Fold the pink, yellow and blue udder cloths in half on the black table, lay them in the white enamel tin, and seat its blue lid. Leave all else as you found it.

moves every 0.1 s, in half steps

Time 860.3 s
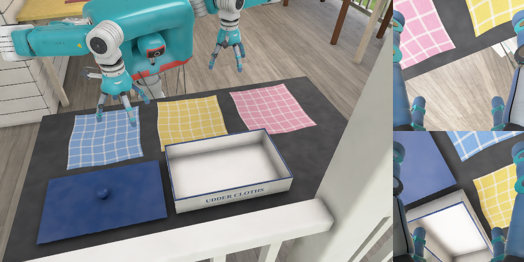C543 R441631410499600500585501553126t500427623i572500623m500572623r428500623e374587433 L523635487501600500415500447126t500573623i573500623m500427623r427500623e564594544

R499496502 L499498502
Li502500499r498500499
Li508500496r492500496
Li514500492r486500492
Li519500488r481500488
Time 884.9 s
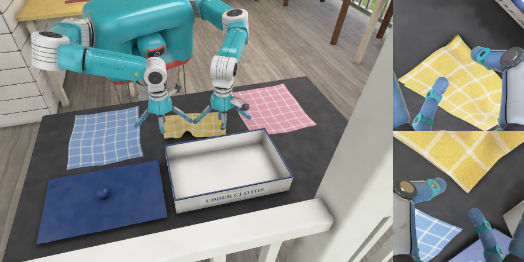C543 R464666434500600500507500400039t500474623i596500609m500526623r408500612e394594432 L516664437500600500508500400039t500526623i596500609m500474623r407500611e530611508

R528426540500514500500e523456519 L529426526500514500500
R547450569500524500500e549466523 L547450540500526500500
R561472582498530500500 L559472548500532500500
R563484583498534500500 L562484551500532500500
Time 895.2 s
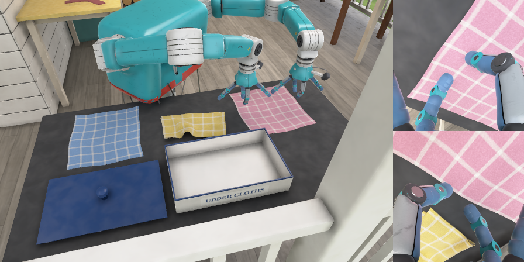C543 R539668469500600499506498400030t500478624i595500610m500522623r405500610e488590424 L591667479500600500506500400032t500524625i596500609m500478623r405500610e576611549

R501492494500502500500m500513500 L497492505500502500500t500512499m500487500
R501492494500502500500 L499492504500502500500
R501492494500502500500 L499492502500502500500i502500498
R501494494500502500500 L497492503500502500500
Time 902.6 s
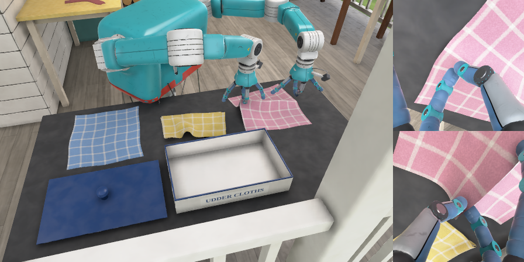C543 R538669470500600499507499400000t500504622i576500621m500517622r425500622e488591425 L591668479500600500507500400000t500503623i595500610m500492624r406500611e576611548

R498498500 Lt500497497i499500501m500507496r501500501
Li498500502m500506497r501500501
Lt500496498i498500502
Li498500502r501500501
Lt500497498
R500504498 L499494502t500505500i500500499m500498499r500500499
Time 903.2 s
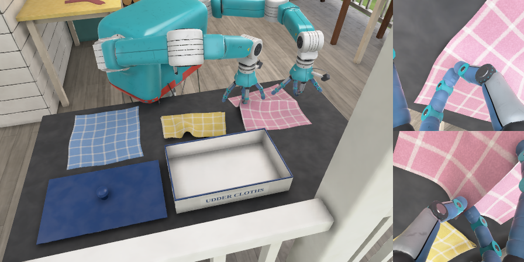C543 R538669470500600499507499400000t500504622i575500621m500517622r425500622e488591425 L591667479500600500507500400000t500503623i592500613m500493623r408500613e576611549

R501508496 L497494505t500518501i503500497m500485500r497500497
R501512494500502500500 L497492505t500523501i505500496m500477501
R501512494 L497492505500502500500t500521500m500479501r497500497
R501512494 L497492505
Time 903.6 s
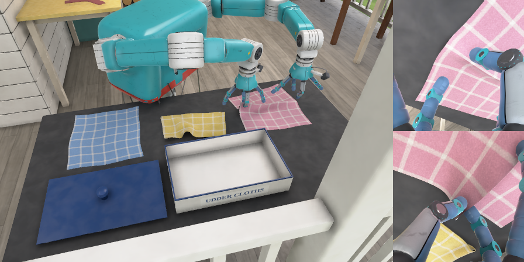C543 R539672468500600499506499400000t500504622i575500621m500517622r425500622e488592424 L590666479500600500506500400041t500527624i596500609m500473624r410500614e576611549

R500512492500502498500 L498492507
R500512492 L498492507498502499500t500502500
R501512494500502500500 L497492505
R501512494e503502503 L497494505500502500500
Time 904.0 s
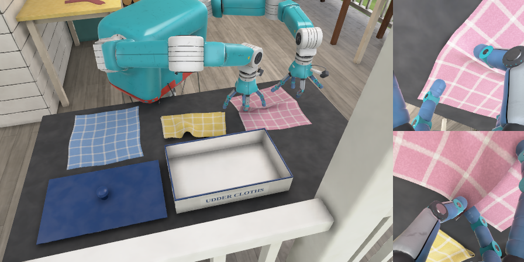C543 R539675467500600499504499400000t500504622i575500621m500517622r425500622e488594423 L590665480500600499505499400048t500530623i596500609m500469623r410500614e577610551

R501510494500502500500e503502503 L497494505
R501508494 L497492505
R501508496 L499492502500502500500
hold
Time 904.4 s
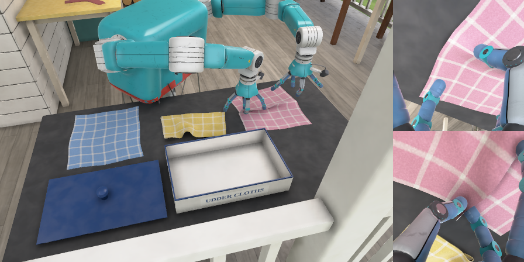C543 R539677465500600499504499400000t500504622i575500621m500517622r425500622e488595423 L590665481500600500503500400048t500530623i596500609m500469623r410500614e577610552

hold
R498498500
hold
L499500502
L495512505
L493526506
